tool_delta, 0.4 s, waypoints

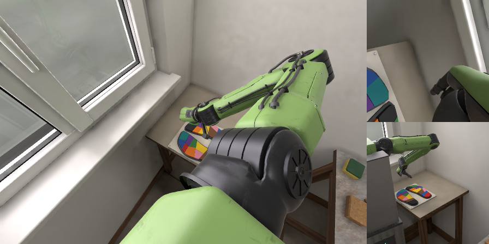R 40 598 427, 25 84 47, -95 12 29, 70, tips 15 -12 123, 15 103 124, 7 43 74, -10 40 66. Base. Head -49 56. Camera 762, 0 82 57, 100 0 0

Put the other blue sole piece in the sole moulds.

done
